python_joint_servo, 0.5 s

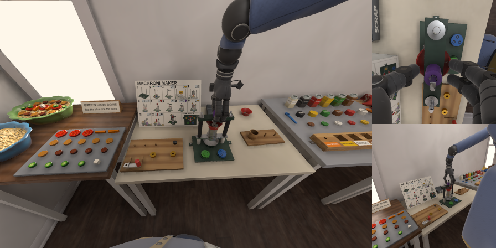R joints 137 24 -123 121 -59 31 -8, 625 -69 224, 0 0 -100, -98 -19 0, 50, tips 0 -37 177, 15 36 178, -15 36 178. Torso joints 544. Head 8 42. Camera 139 8 586, 74 10 -67, 14 -99 0
arm.servo_j([2.398, 0.427, -2.152, 2.111, -1.024, 0.534, -0.148])
arm.gripper.move(0.050)
arm.move_thumb(0.000, -0.037, 0.177)
arm.move_index(0.015, 0.036, 0.178)
arm.move_middle(-0.015, 0.036, 0.178)
torso.move(0.544)
head.move(0.139, 0.730)

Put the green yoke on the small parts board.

arm.servo_j([2.383, 0.426, -2.155, 2.117, -1.018, 0.513, -0.138])
arm.gripper.move(0.032)
arm.move_thumb(0.000, -0.028, 0.177)
arm.move_index(0.015, 0.024, 0.178)
arm.move_middle(-0.015, 0.027, 0.178)
